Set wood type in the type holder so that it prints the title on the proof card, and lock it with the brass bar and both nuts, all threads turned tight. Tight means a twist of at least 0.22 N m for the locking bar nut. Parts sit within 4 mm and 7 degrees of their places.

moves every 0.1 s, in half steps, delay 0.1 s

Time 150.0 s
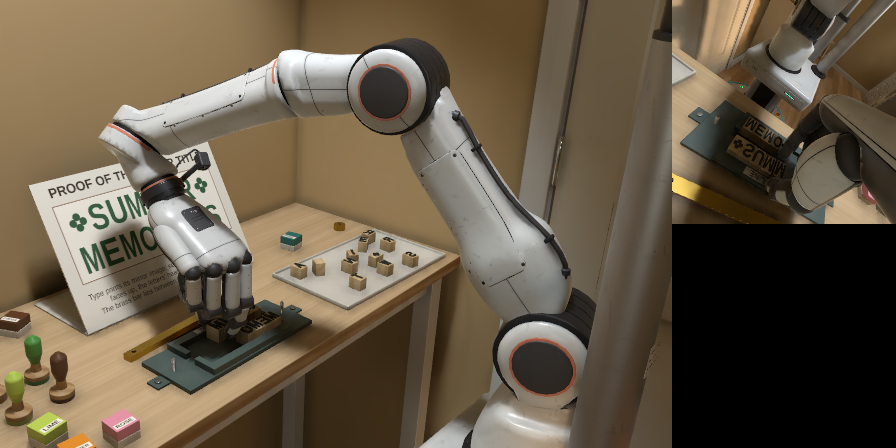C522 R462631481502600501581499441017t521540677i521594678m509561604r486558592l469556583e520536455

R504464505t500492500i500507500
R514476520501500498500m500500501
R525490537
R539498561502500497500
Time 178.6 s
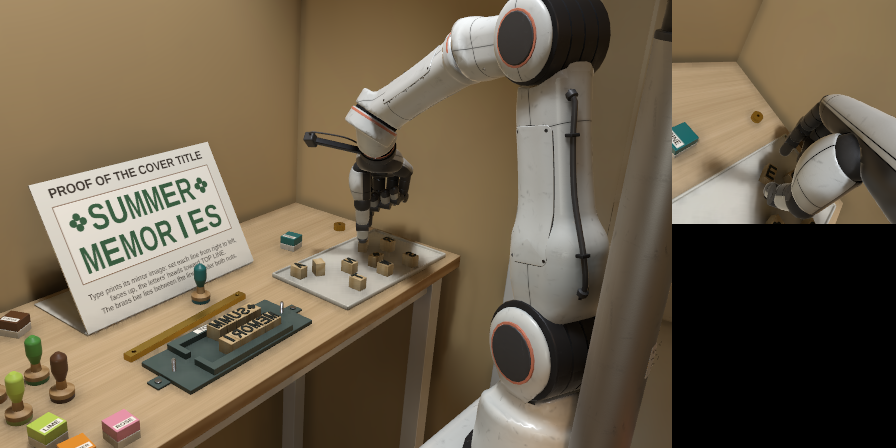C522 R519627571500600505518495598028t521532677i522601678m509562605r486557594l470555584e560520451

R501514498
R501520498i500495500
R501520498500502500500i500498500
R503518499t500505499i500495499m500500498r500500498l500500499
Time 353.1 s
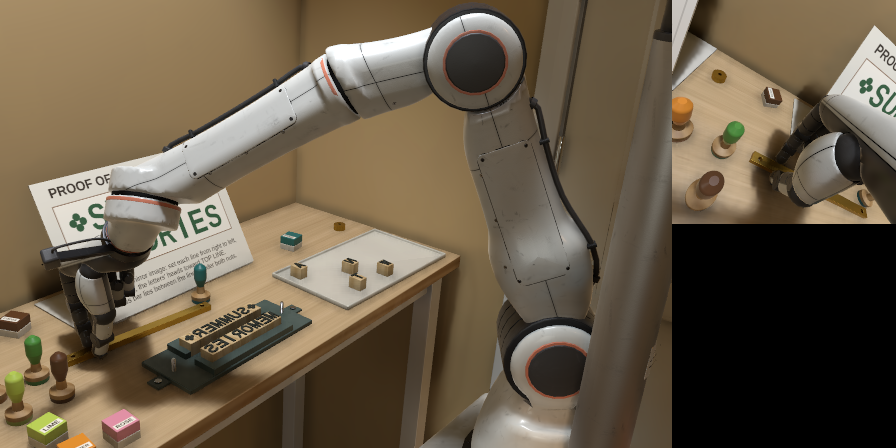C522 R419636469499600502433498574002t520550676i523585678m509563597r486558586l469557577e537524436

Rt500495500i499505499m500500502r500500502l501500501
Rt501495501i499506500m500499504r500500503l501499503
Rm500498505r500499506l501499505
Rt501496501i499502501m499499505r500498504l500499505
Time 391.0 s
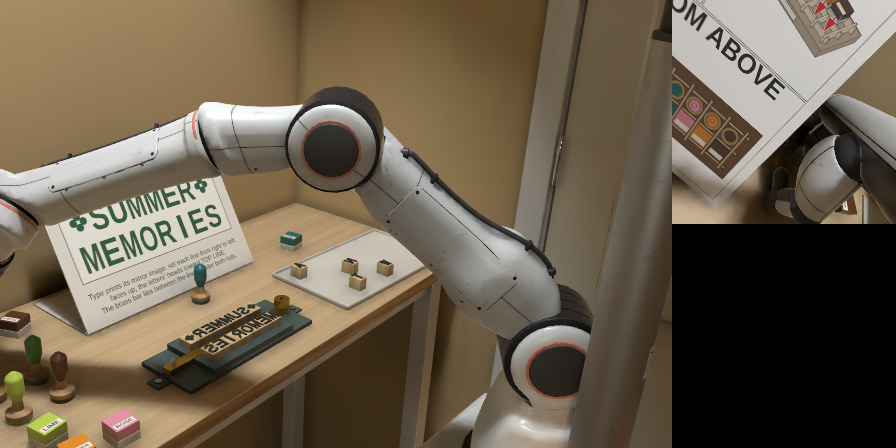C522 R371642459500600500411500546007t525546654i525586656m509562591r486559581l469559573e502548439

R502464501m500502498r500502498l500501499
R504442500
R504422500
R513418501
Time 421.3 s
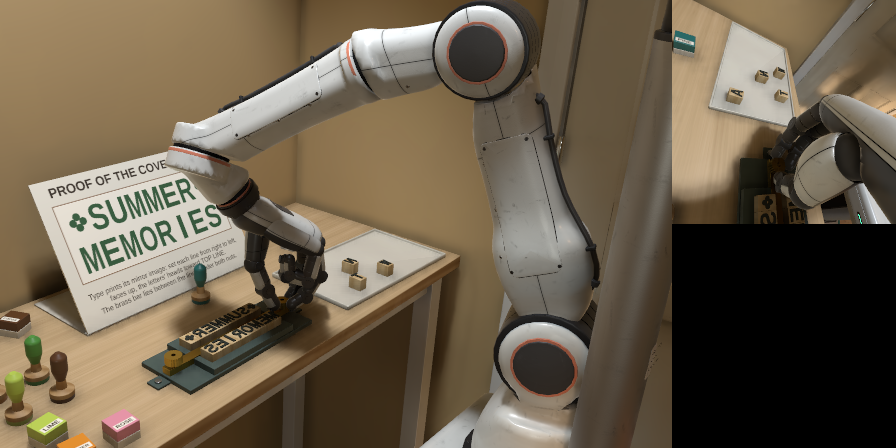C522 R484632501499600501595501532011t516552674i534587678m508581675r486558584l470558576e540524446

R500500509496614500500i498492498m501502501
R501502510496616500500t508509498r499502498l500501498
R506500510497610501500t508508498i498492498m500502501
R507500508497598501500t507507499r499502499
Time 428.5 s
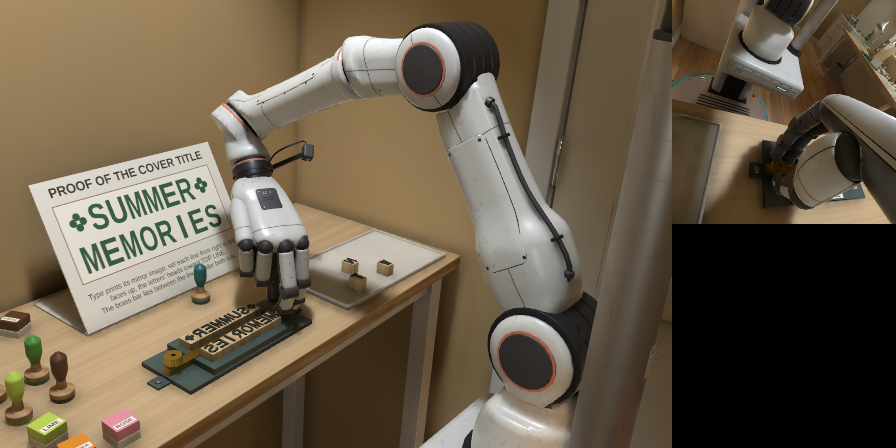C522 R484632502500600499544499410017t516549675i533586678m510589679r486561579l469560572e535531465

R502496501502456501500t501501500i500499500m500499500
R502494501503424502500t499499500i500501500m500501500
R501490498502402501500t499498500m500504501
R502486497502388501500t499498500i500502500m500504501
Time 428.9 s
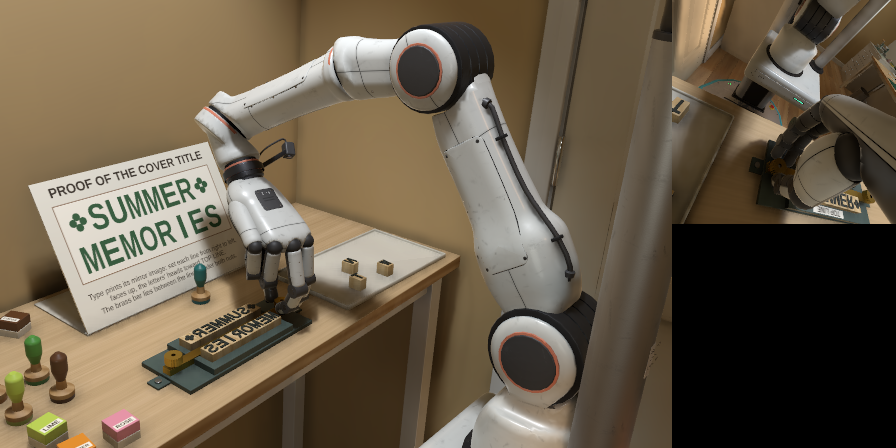C522 R484632502499600500577501436019t516548676i534588678m509589679r486561579l469560572e532531460

R500490496503384499500t500497500i500502500m500504500
R502494497504384498500t502495501i500504500r500498503l501498503
R502496497504384500500t504495501r500496505l500498505
R504498498504384500500t504496501m500500499r500497509l501497508
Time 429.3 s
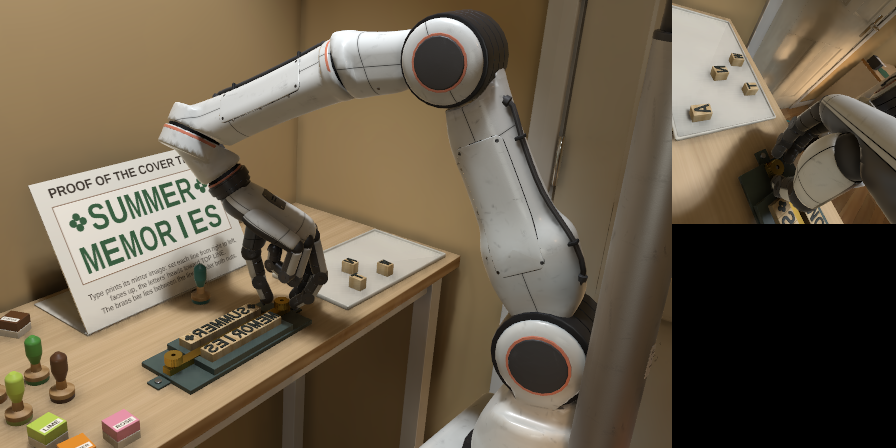C522 R483630502499600499600501508025t516545676i534590678m509593679r486561580l469559572e536526450

R504502498504384500500t503497500r500499505l501498507
R504506498502386501500t502505500i500495500m500494499r500500509l501498508
R504506498502394501500
R504506498503398502500t501504500i500494500
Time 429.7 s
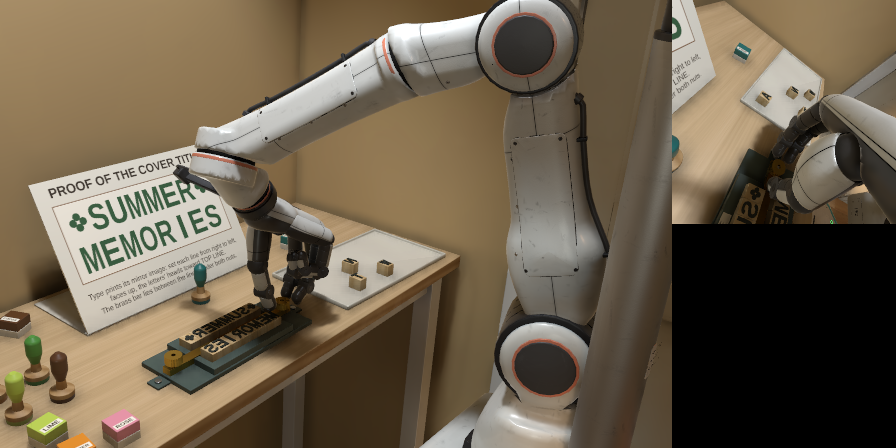C522 R484631501500600499548501587025t520544676i534590678m509590678r486557591l470555583e560518436

R504504500502406504500t501500500i500499500m499499500
R507504499502424504500t500504499i499497499m499498499r500500499l500500499
R504502498502488504500t500513496i499494497m499494497r500500496l501500496
R501498498501554503500t501520493i498490496m500491496
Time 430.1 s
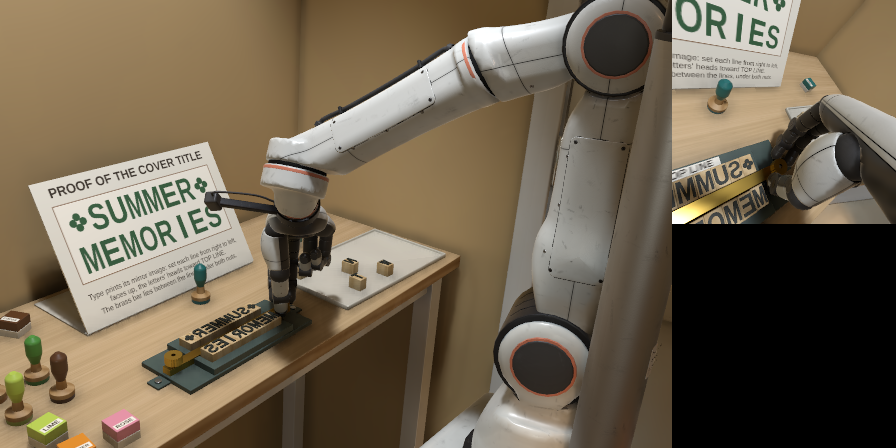C522 R484632501500600499490501600019t522547676i534587678m509587677r486557593l470555584e573518431

R497500501500588500500t502518494i498489496r500500496l501501496
R499500502498602499500t503518494i498488497m500492497r500500496l501501496
R499500502497610498500t506518494i498489497m499491497r500500496
R496500502497616498500t510518495i498490497m499492497r500501496l501501497
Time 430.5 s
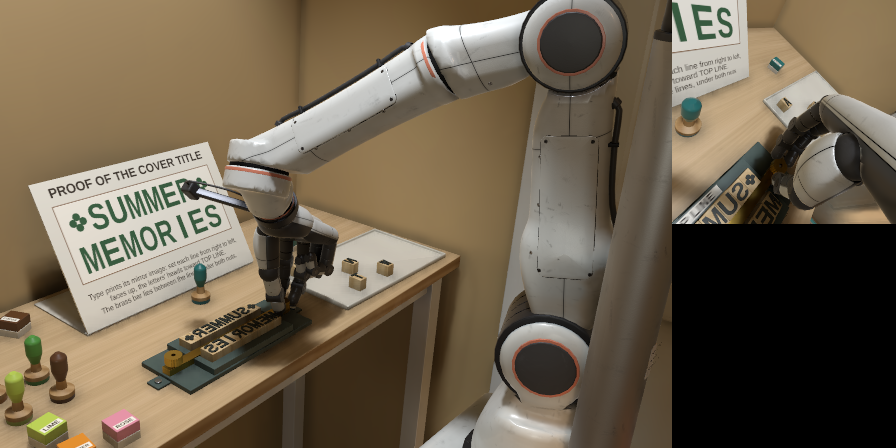C522 R484632501499600500554501584014t513550675i534585678m509586676r486557587l470556579e553519439

R496500502497618498500t516514496i498492497m500496498r500501496l500501497
R494500506497618498500t517505500i498494498m500502501r499501496l500501497
R498502508497618498500r499501496l500501497
R501502510497618501500i498489497l500501497
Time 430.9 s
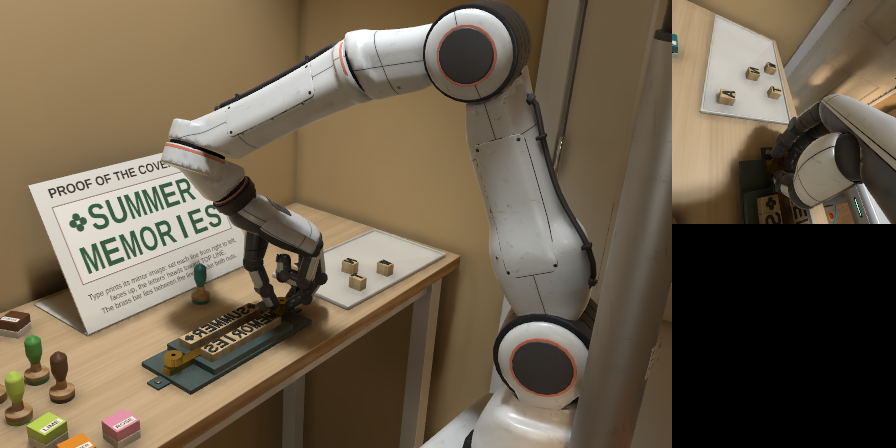C522 R483632501499600500599500511013t519551675i534588678m508582675r486558583l470558575e534527451

R503502511497618501500
R504502509497618501500t506509497i498490497r500502498l500501498
R506502510496604502500
R506498506496588502500t503508498i499493498
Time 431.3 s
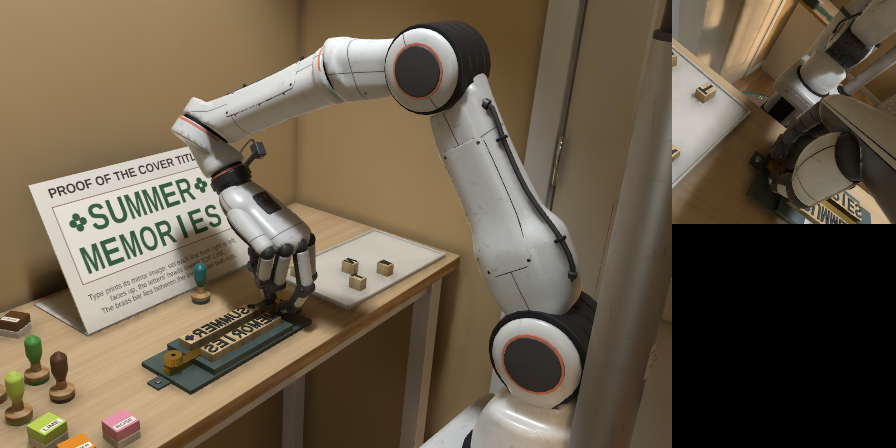C522 R483632502501600501572500430015t523549676i533587678m508584676r486560580l469559572e532531462

R503496502498528503500t501503499i500498499m500498499r500499500l500500501
R502494501498460503500t499500500i501501500r500499501
R501492498501416503500t499499500i500503500m500497498
R499488497502394501500t499498500i500503500m500500499
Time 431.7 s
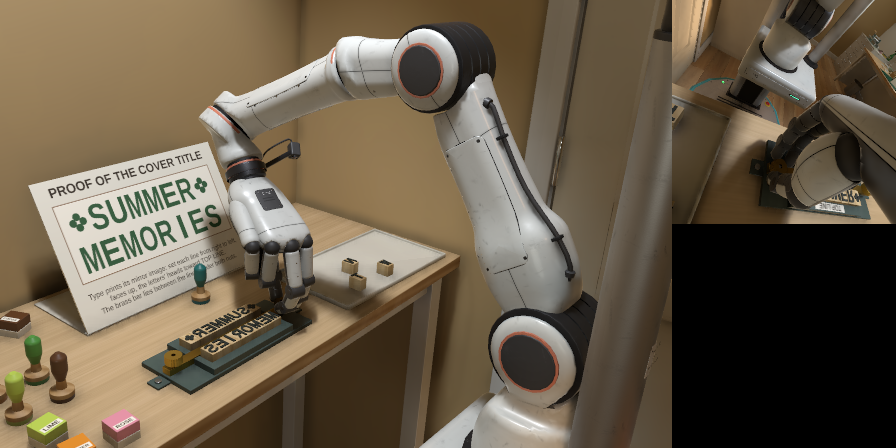C522 R484632502500600499570500428018t523548676i534587678m508586677r486559580l469559573e532531461

R500488496502384501500t499498500i500503500m500501499
R501492498502384501500t500495500i500504500m500504500r500499501l501499501
R503494499503382499500t499495500m500505501r500500505l501497504
R503496499504384500500m500505501r500499505l501499504
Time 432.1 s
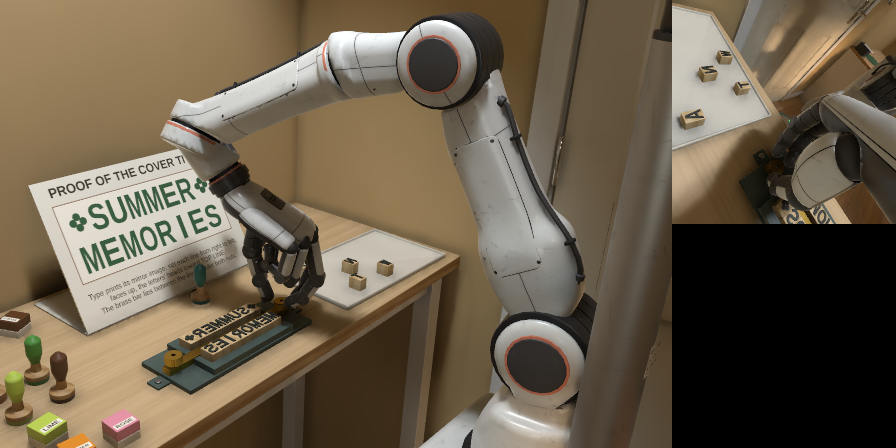C522 R483630502498600499600502497023t522545676i534591678m508587676r486559581l469559573e535527452

R504500498504384500500m500503501r499502507l501498508
R504504498504384500500t499501500i500499500m501501501r500499509l501499508
R504506498503388502500t499504500i500496500m501497501
R504506498503396502500t500504501
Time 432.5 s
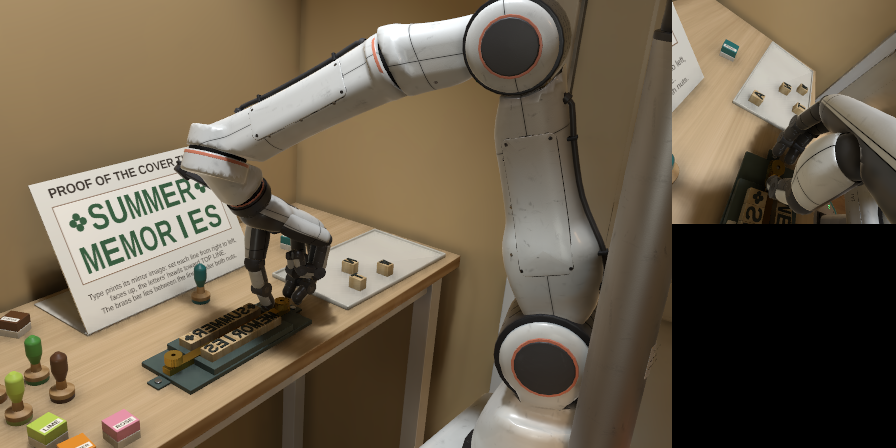C522 R484631502500600499556501583029t521542676i534592678m509592677r486558591l470556583e557519437

R504506498503404502500i500496500m500495500
R505504499501412503500t500503500i500496500m500496500
R507504499501454503500t498499500i500501500m500499500
R503502499501522503500t499508497i499498499m499496498r500500498l500500499
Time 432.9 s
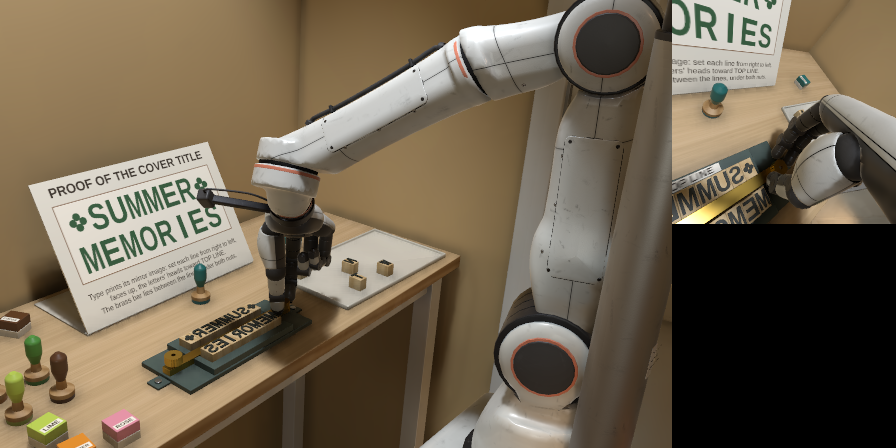C522 R484632501501600499496501600020t523546677i534587678m509587678r486558593l470556584e572518431

R498500499502574501500t501516495i499493498m499493497r500500496l501500496
R497500501500596500500t502517494m499492496
R497500501498604499500t503519494i498491497m500492496r500500496l501501496
R498502503497612498500t507516495i498493497m500493497r500500496l501501496
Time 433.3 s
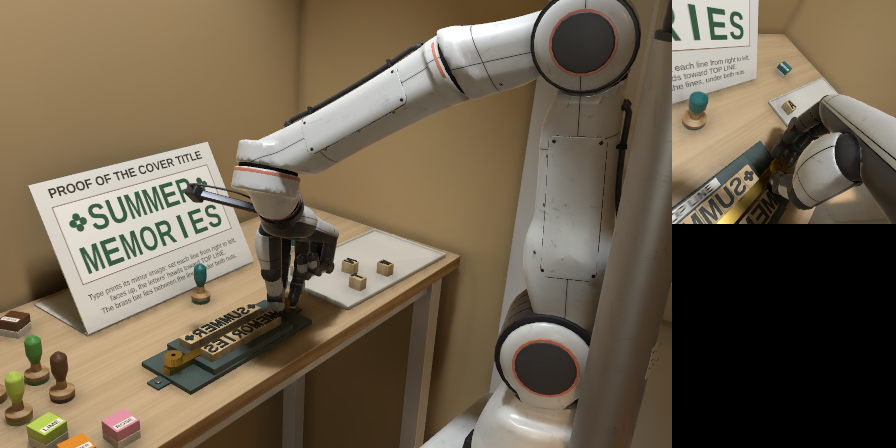C522 R484632501499600500536500593016t517549675i534586678m508585677r486557590l470556581e562518435

R495502504497618498500t512514496i498491497m500494498r500500496
R494500506498618499500t516512497m500498500r499501496l500501497
R496502507498618499500t516510498i498490497r499501496l500501497
R499502511496616500500r499501496l500501497
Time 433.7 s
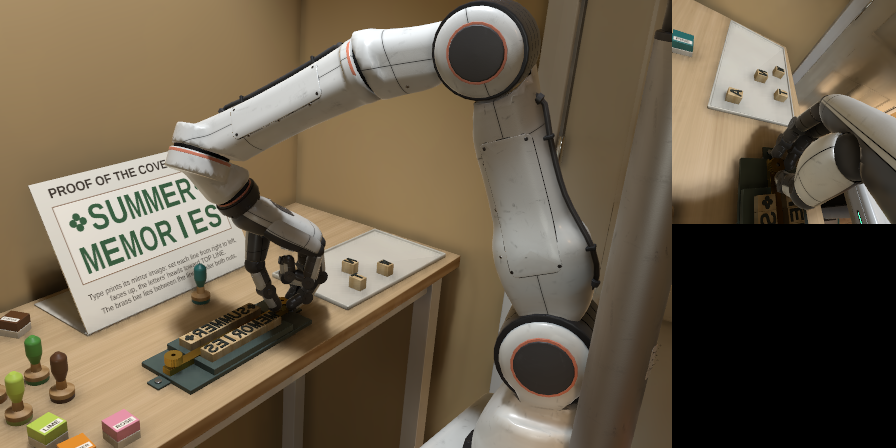C522 R484632501499600501595501531010t514553674i534588678m508581675r486558585l470557577e539524446

R500502512496614500500t511510498m500500501r500501496l500501497
R503502511497616501500i498490497
R506502510497610501500t508510498i498491498m500501501r500502498l500501498
R508500509496596502500t507510497i499492498m500502500
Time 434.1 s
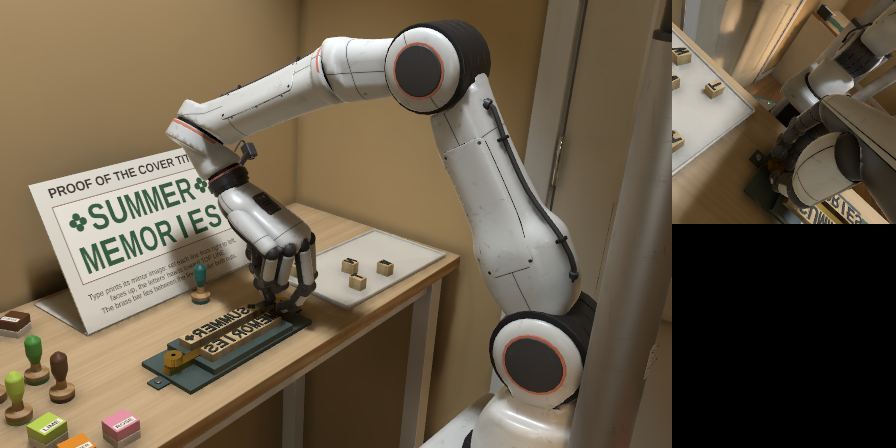C522 R483632501500600501578500438013t520550676i534588678m508581676r486559581l469559573e531531461

R508500507496574502500t508509497i499493498r499502499
R507500504498538503500t506508498m500501501
hold
Rt504511497i498493498m500498500
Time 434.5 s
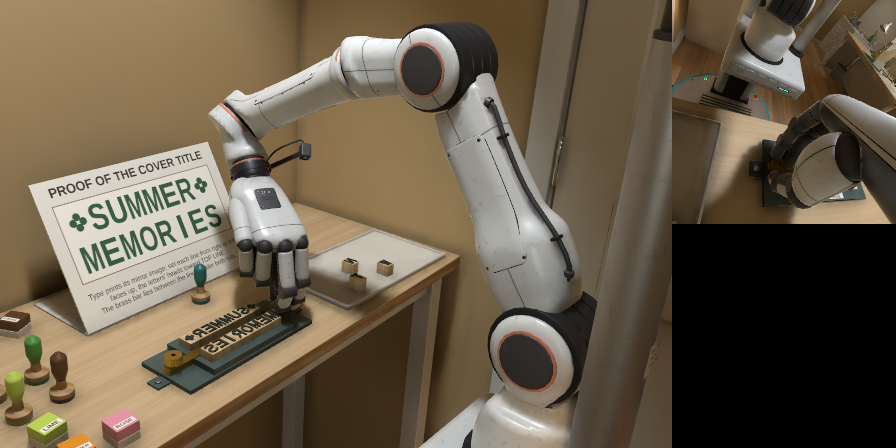C522 R483632502500600500544500410016t523549676i534587678m508584677r485560580l469559572e535531464

hold
R502500501502486501500t502507498i499496499m500499500
R503498499502454501500t500501500i500499500m500499500
R503496499502424501500t500499500i500501500m500501500
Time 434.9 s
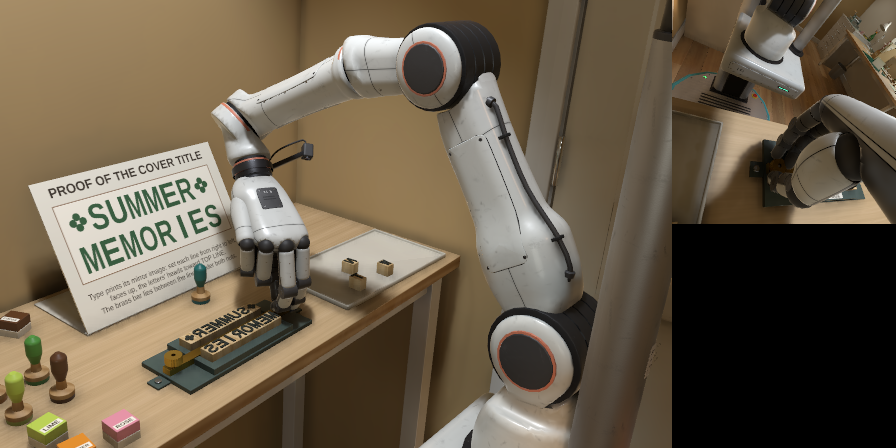C522 R483632502499600500552500415016t524549676i533587678m508584677r485561580l469559572e534531463

R503490499503402499500t499498500i500501500m500502500
R501488498503390499500t499498500i500502500m500502500
R499490497503384499500t499497500i500503500m500503500
R502494497503386499500t499495500i500504500m500506500r500499502l501498503
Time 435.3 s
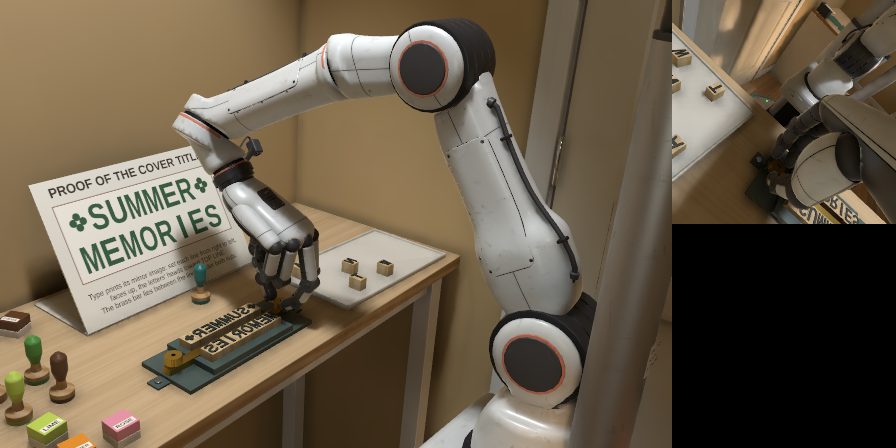C522 R483631502498600499594501465020t523547676i534589678m508586677r485561580l469559572e533529456

R502496497503384499500t499495500m501505500r500499505l500498505
R502498497504386500500m501504500r501496507l501496506
R504502498504384500500t499498500r500498508l501498507
R504504498504384500500t499505500i500495500m500496500r500499509l501499508
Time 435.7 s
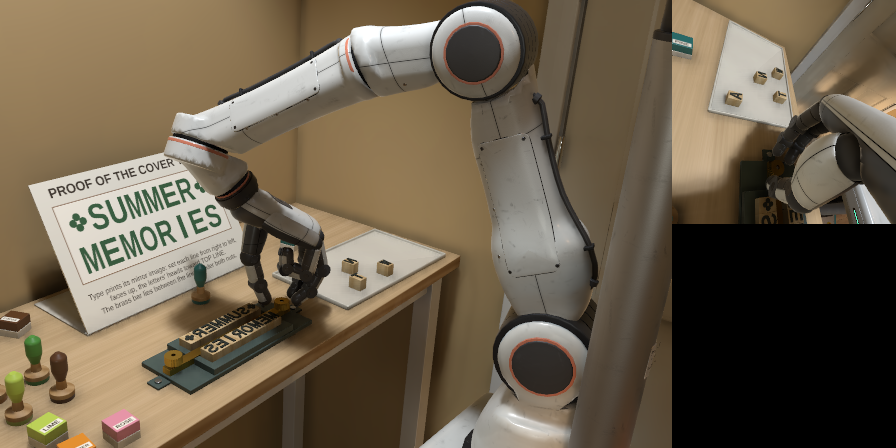C522 R483630502499600499587501550030t522541676i534592678m509592677r486559585l469557577e544522444

R504506498503390502500t499505500r500500507
R504506498502400504500i500495500
R505504499502408504500t500503500i500496500m500496500
R505504499502428504500i500498500m500499500
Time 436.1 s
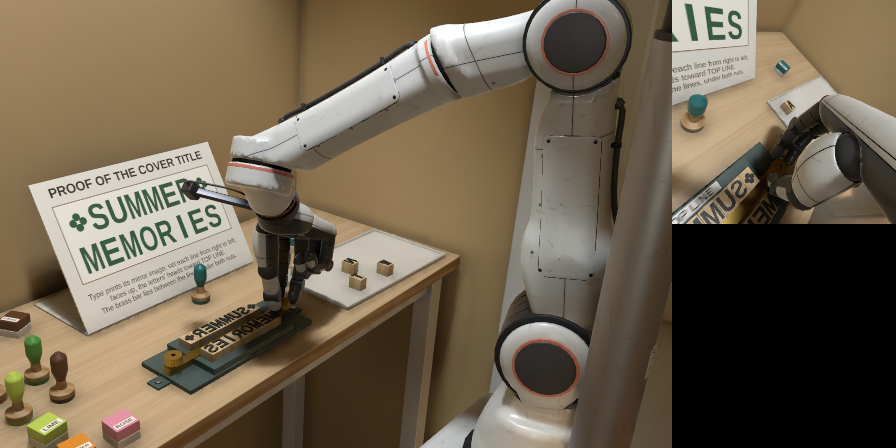C522 R483632501500600499520501598021t522546676i534588678m509588677r486557594l469555585e566518434

R503502499501488503500t500510497i499495498m500496498r500501497l501500497
R500500500501552503500t502519493i498490496m500492496r500500496l501501496
R498500499499590502500t502518494r500500496
R497500501498604499500t503516495r500500496l501501496
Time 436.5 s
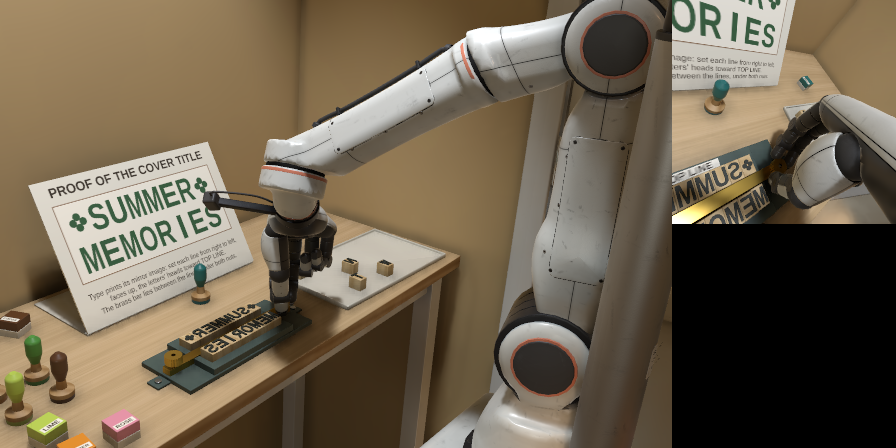C522 R484632501500600500508500600016t521549675i534586678m509586677r486557591l470556582e570518432

R499500502498612499500i498490497m499492497r500500496
R499500502498616499500t511515496r500500496l501501497
R496500502497618498500t515513497m500495499r500501496l500501497
R493500508496616500500t512507499i499493498m500500501r500501496l500501497
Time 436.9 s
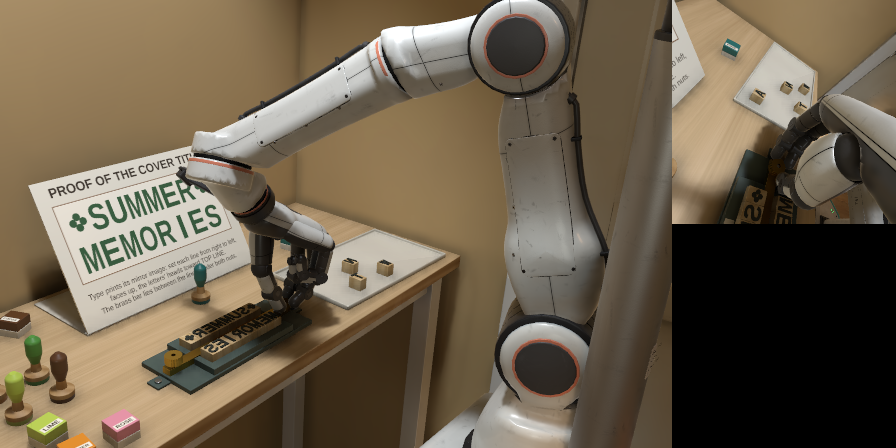C522 R484632501499600501579500561009t510554673i534586678m508581675r486557587l470557578e547521442

R495502509497616501500t509505499i499493498m500502501r499501496l500501497
R497502510497616501500t509503500i499494498m500502501r499501496l500501497
R501502510496618500500t509502500l500501497
R502502508496618500500i498495499r500502498
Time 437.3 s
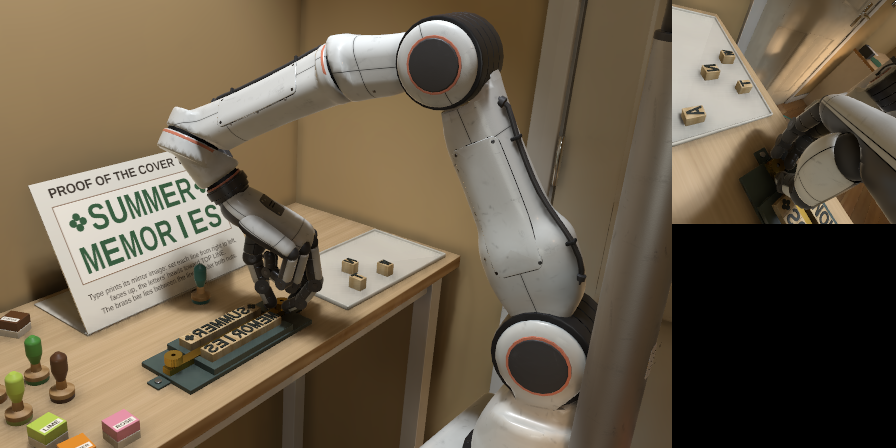C522 R483632501500600501594501467011t513552674i535587678m508583676r486558581l469559574e531530458

R503502506497608501500t507504499i499496499
R504500505498588503500t504505499i499497499m500498499
R503498502498532503500t500503499i500499499m500498499r499500500
R502496501498468503500t499501500i500501500m499497499r500499500
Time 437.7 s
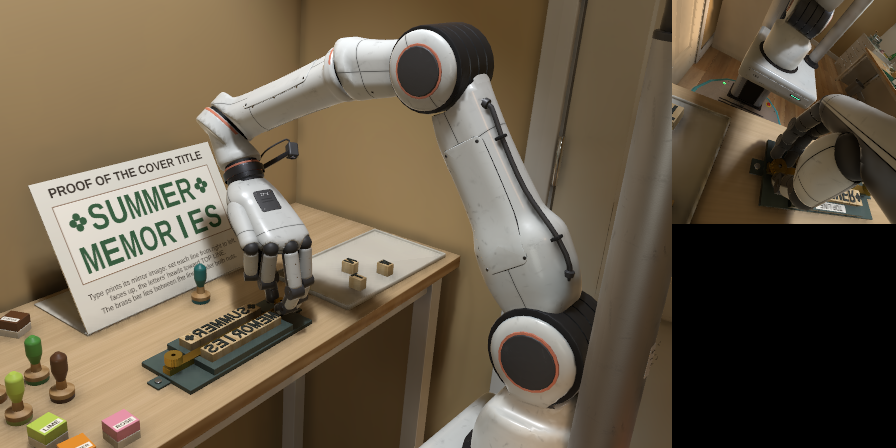C522 R484633502501600500553500415017t516549675i534586678m509588678r486560580l469559572e534531464

R501492498501428503500t499500500i500502500m500498499
R499488497502408501500t499499500i500502500m500500499
R499492497502402501500t500498499i500503500m500501499
R501500498503398499500t507499501i499499500m500501500r500498510l501497509
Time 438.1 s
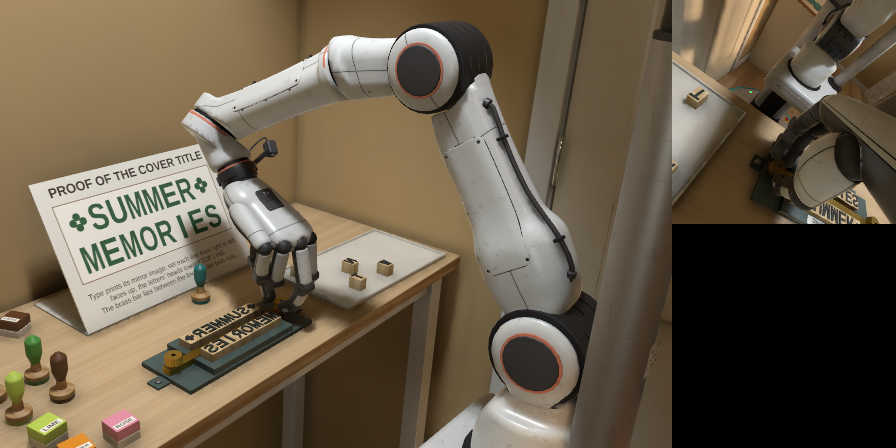C522 R483631502499600499589501454018t515548675i534588678m509586677r486559580l469559572e532530457

R502506497503408499500t507502502i499496500m500502501r500498514l501496512
R502508497503426499500t505504502i500490500
R503504499503454499500t501500500i500501500
Rt501508497i499496498m500496499r500501500l500501500
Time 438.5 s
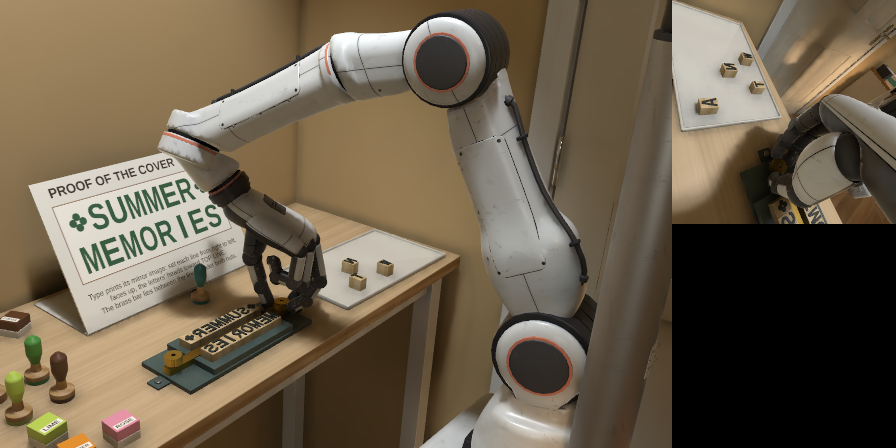C522 R483632502499600499599501515019t521547677i535586679m509588678r486557593l470555584e536526449

R501500498500500500500t502521492i497492496m500490496r500500496l500501497
R500500500500504500500t503531488i497485495m499486494l501501496
R503498499500504500500t502528489r500500496
R503498499500506500500t502520494i498489497m500491497r500500496l501501496
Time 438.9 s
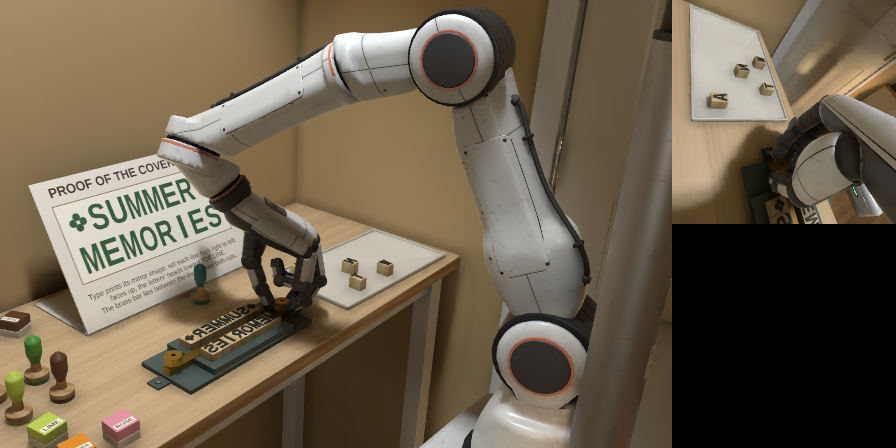C522 R483633502499600500599501517014t521550675i534586678m508586677r486557590l470556581e536526449

R503498499500514500500t502521493r500500496
R503498499500526500500i498489496r500501496l500501497
R502498501499552502500r499501496l500501497
R503498502497582501500m499491496r499501496l500501497
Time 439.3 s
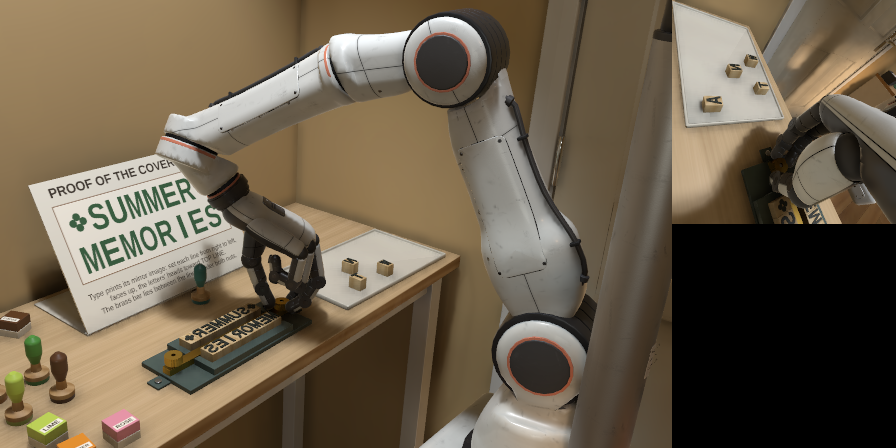C522 R483633502500600500600500501015t519550676i534586678m509586677r486558585l470557577e533528452

R503498502497594501500t505524492i498488496m499488495r499501496l500501497
R503498502497594501500t508527490i497487496m499487494l500501497
R504498500497578501500t510528489i497486495m500487494r500502498
R503496499499556502500t511523492i497489496m500489495
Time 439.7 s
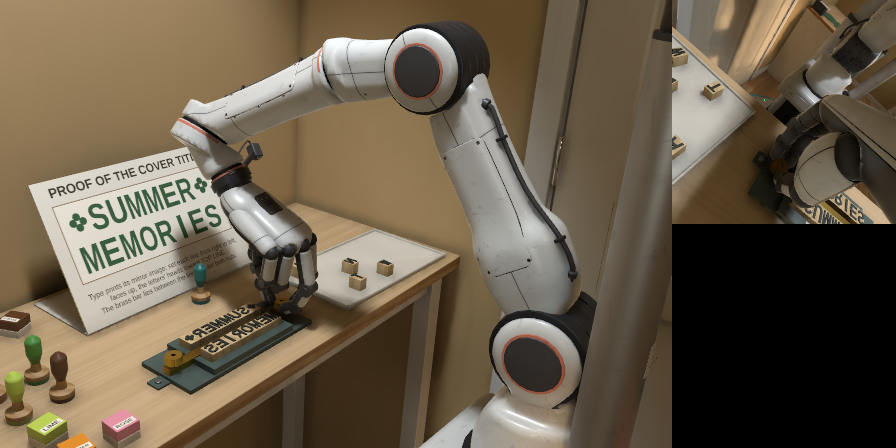C522 R483633502500600500583500444012t513552675i535585677m508585677r486558581l469559573e531531460

R503496502499530502500t505509497i499494498m500498499r500501500l500500501
R503494502t501499501i500499500m499502501r500499501
R503492502t502498501i500501500m499502501
R502490501t502498500i500502499m500503500
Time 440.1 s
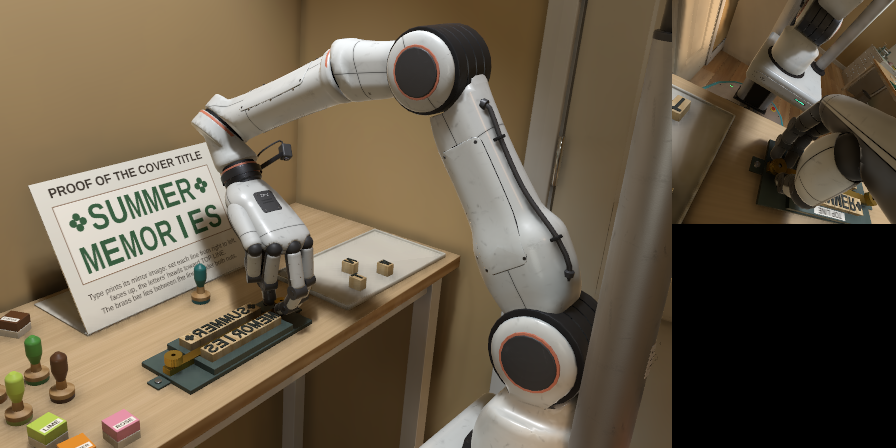C522 R483633502500600499565499424014t511550675i535586678m508585677r486559581l469559573e532532463

R502492501t502498499i500502499m500503500
R502494501t501496500i500504500m500505500r500500501l501499501
R503496499t504491501i499508501m500507501r500498504l500500503
Rt506491502i499506501r500499509l501497507
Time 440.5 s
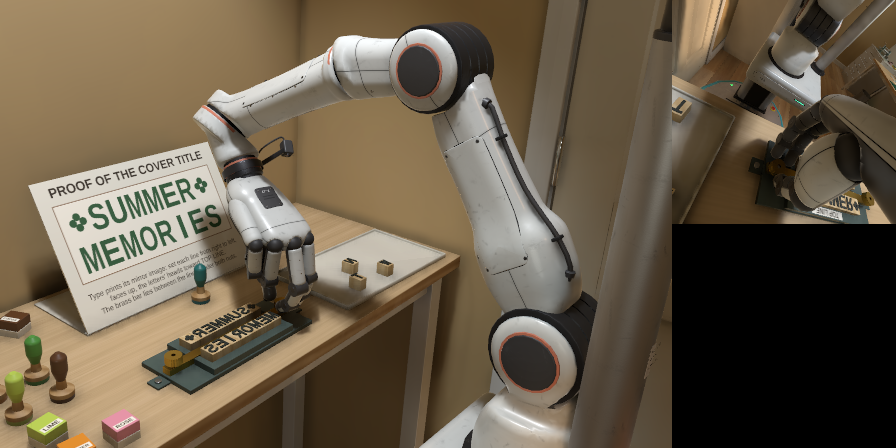C522 R484631502500600499565500424022t514547675i535589677m508590677r486558582l469558574e533531463

Rt506494501l500499505
Rt504497501r500500505l500500504
R501498498502498501500t502501500i500498500m501498500r500500503l501500502
R501502498502476501500t501501500r500500503l501500502
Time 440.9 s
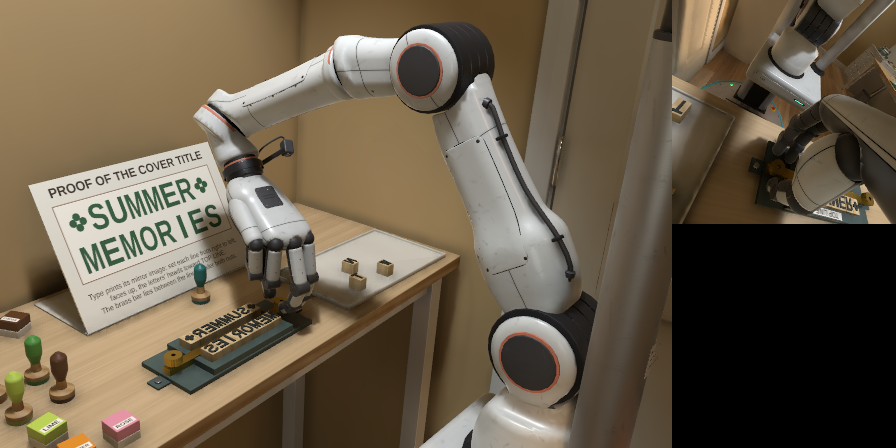C522 R484631502500600500565500424034t520539677i534594678m508594678r486557591l469557580e533531462

R501508498500446500500l500500502
R502508497500422500500r500500502l500499502
R502502497503408499500t501501500i500499500m500498500l501498503
R501496498503412499500t500507500i500493500m500492500
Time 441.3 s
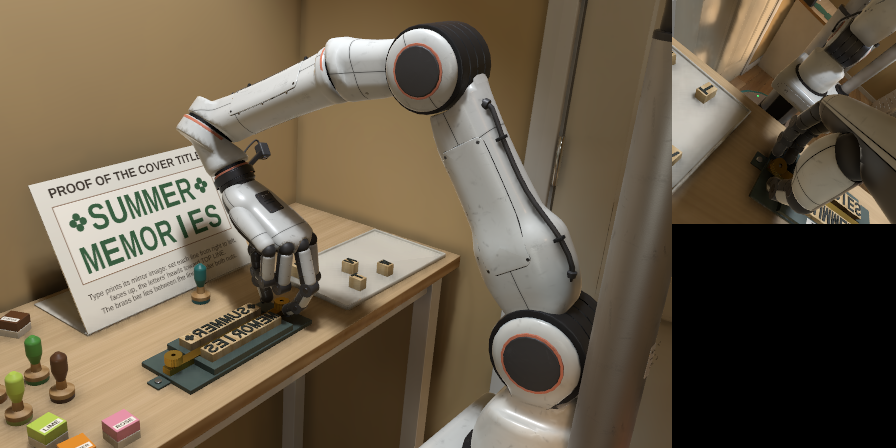C522 R483633502499600499592501460031t521540676i534592678m509592678r486557594l469556583e532529456

R501498498503426499500t500511500i500488500m500488500
R501500498503452499500t500511500i500489500m500494500
Rt501500500i499499500m499498499
R500500500500500500500t501509496i498496497m499495496r500500498l500501498
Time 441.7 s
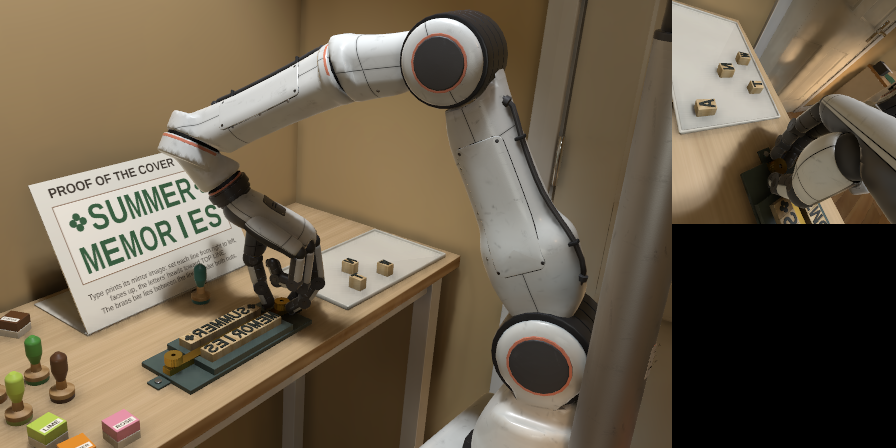C522 R484632502499600500600501506017t522547677i535585679m509585679r486557594l470555585e535527451

R500500500500504500500t502520492i497490495m499489494r500500496l501500496
R500498500500504500500t502527489i497485494m499486493r500500496l501501496
R500498500500504500500t502527490i497485495r500500496l501501496
R503498499500512500500t502527490i497484494m500485494r500500496l501501496
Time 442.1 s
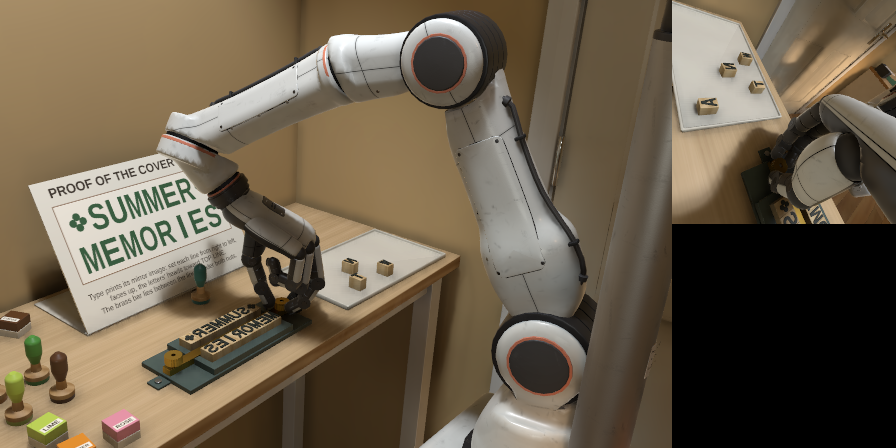C522 R483633502500600500600500503014t522550675i534586678m508584677r486557590l470556581e534527451

R503496499500524500500r500500496
R502498501500546500500r500501496l500501497
R502498501499570502500i497485495r499501496l500501497
R502498501499582502500
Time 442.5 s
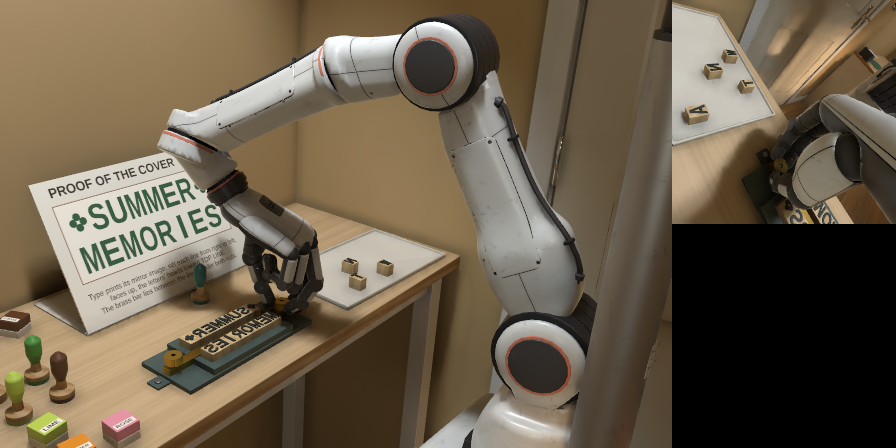C522 R483633502500600500599500484014t519550675i534585677m510585678r487557586l470557577e532529454

R502496501497584501500t507527490r499501496l500501497
R502496501497568501500
R501496503499546502500t510522492i497488496m499487494r500501498
R502496504501524503500t505509498i499494498m499496498r500500501l500500501
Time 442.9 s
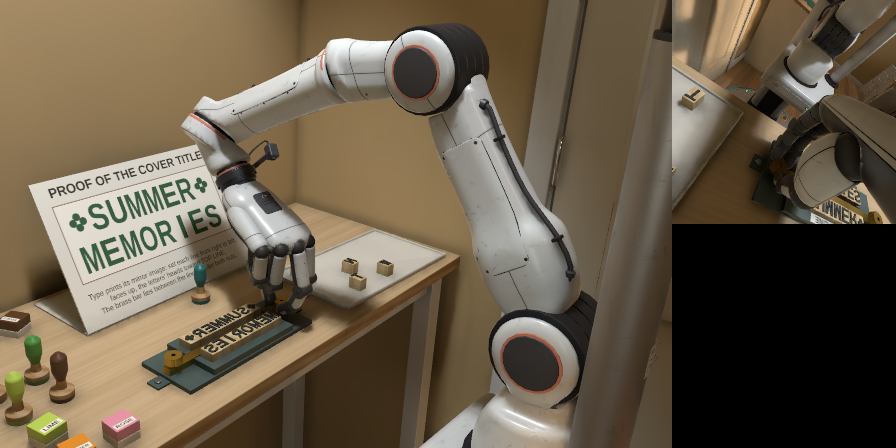C522 R483633502501600500573499431012t514551674i534585678m510583677r486558581l469558574e531532462

R502494504t501499501i500500499m500502501r500499502l500499502
R503492502t501498500i500501500m500502500
R502492501501500503500t502498500i500501500m500502500
R502492501t501498500i500501500m500502500
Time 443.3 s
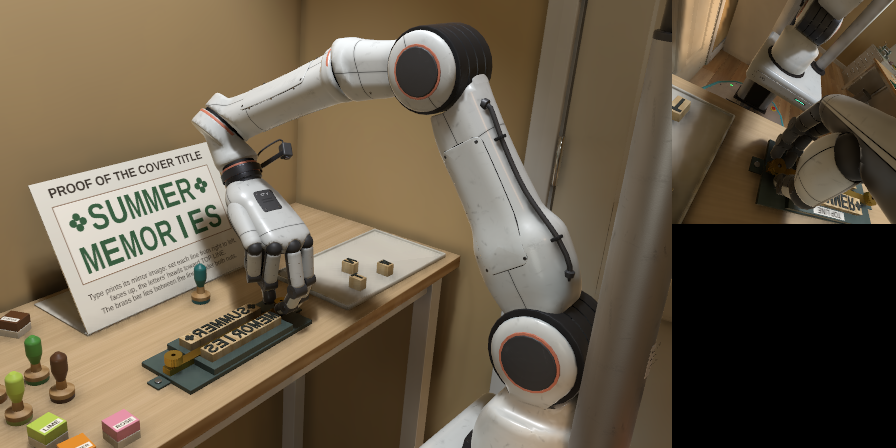C522 R483632502500600500565500424017t513549675i534587678m510586678r486557583l469558575e533531463

R502494501t501496500i500503500m500505500r500500501
Rt503492501i499508500m500509500r500499503l501498503
R503496499t505492501i499508500m500509499l501499506
Rt505494501i499504500m499504500r500501506
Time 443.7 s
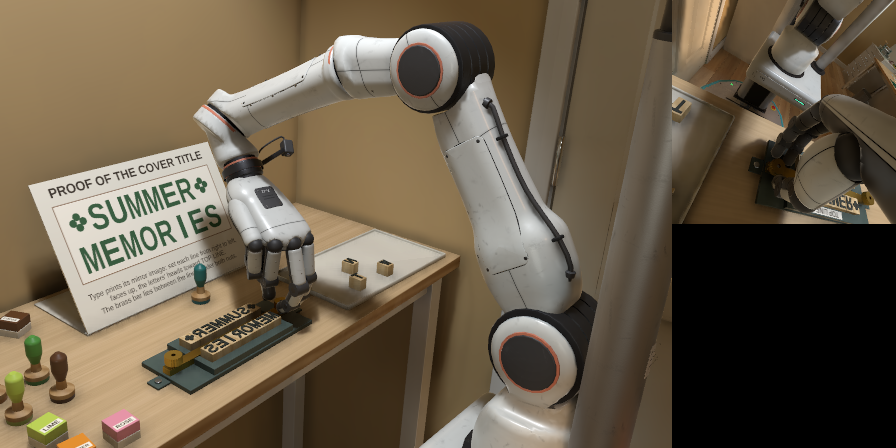C522 R483631502499600500565500424029t516543675i534593678m510593678r486556585l469556577e533531462

R503498499t504497501r500501505l500500504
R503500499500498500500t503500501r500501507l501499504
R501504498500472500500t502502500r500500504
R501508498500438500500t501507499i500498500m500497499r500500501l501500501
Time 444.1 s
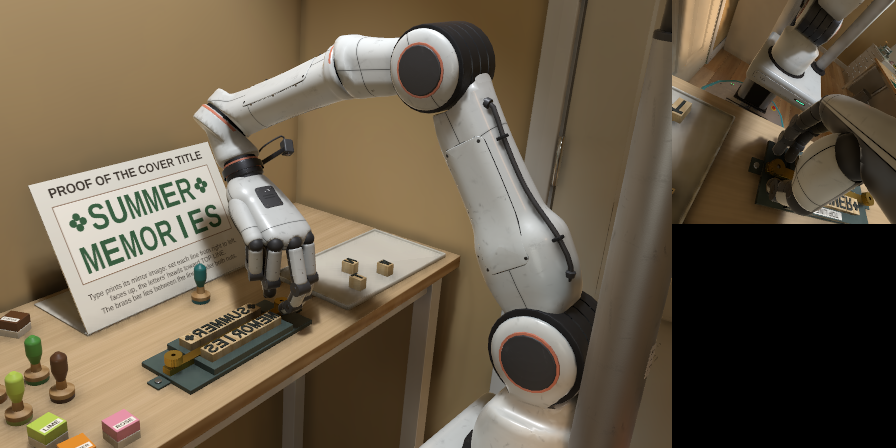C522 R484631503499600500567500426035t521539677i533595678m509596678r486557592l470556583e532531462

R500506496502412501500t500501500i500501500m500499500r500500501l500500501
R500500496502394501500t500504499i500498499m500498499r500500499l500500499
R502498497503398499500t500498500i500499500m500499500r500500501l500500501
R502500497503414499500t500504500i500493500m500494500
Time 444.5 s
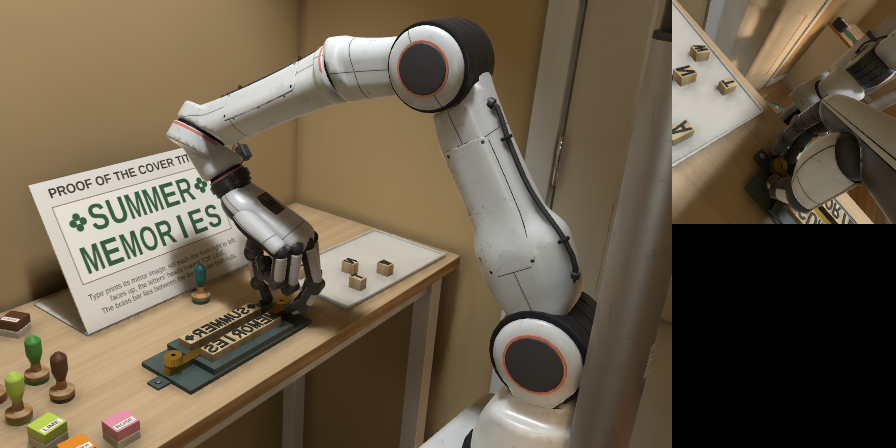C522 R483632502499600499599501486029t522543676i533594677m509594677r486557593l470555584e534528453

R502500497503446499500t500508501i500490501m500489501
R501498498503482499500i500489500m500489500
Rt500502499i500499499m500499499l500500499
R502498501500504500500t501512495i498495497m500497496r500501496l500500497
